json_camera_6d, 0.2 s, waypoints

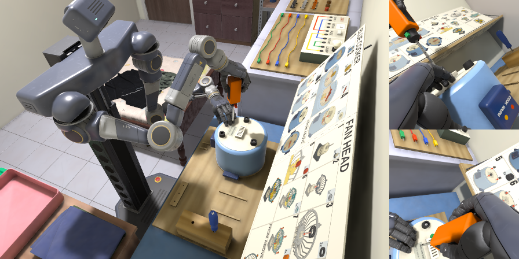R 146 -156 1008, 9 69 72, 94 -29 16, 36, tips 16 19 125, 20 71 125, 4 70 125, -12 69 121, -27 66 109. L 133 -23 1208, 32 95 0, -16 6 99, 84, tips 15 3 124, 21 -96 126, 4 -96 125, -12 -97 122, -27 -96 107. Base. Camera 1003, -10 -70 -71
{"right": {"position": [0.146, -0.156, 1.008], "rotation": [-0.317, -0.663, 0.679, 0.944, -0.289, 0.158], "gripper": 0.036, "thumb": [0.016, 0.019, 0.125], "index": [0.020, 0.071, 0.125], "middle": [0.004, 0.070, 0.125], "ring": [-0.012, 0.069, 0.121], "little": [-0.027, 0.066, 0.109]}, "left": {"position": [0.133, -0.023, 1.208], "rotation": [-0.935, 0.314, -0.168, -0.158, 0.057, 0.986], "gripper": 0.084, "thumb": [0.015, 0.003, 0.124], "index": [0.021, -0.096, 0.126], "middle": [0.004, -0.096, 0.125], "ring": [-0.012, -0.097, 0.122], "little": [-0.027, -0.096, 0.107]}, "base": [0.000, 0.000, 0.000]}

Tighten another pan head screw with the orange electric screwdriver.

{"right": {"position": [0.186, -0.177, 1.023], "rotation": [-0.131, -0.707, 0.695, 0.987, -0.158, 0.025], "gripper": 0.021, "thumb": [0.015, 0.051, 0.115], "index": [0.020, 0.051, 0.120], "middle": [0.004, 0.062, 0.122], "ring": [-0.013, 0.065, 0.121], "little": [-0.027, 0.066, 0.109]}, "left": {"position": [0.134, -0.020, 1.212], "rotation": [-0.934, 0.312, -0.171, -0.167, 0.039, 0.985], "gripper": 0.069, "thumb": [0.015, 0.003, 0.124], "index": [0.020, -0.089, 0.127], "middle": [0.004, -0.090, 0.125], "ring": [-0.012, -0.097, 0.122], "little": [-0.028, -0.098, 0.106]}, "base": [0.000, 0.000, 0.000]}
